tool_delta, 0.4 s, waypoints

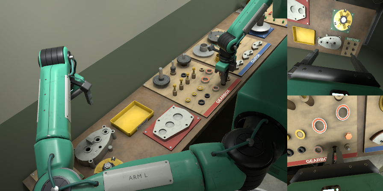R 297 856 1007, 1 100 -1, 66 0 75, 8. L -288 617 626, 0 100 1, -66 1 -75, 110. Base. Camera 880, -7 67 74, 99 10 0

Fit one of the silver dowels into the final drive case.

R513449472500500500492 L500499500 B500500500
